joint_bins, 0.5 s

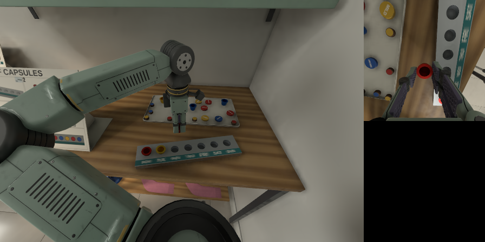R joints -76 110 67 122 61 97 25, 584 58 886, 1 0 -100, -97 -24 -1, 34. Torso joints 515. Base. Head 6 45. Camera 237 9 1248, 71 8 -70, 11 -99 0

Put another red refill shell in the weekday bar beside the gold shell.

98 119 107 164 116 129 119 0 128 128 128 128 128 128
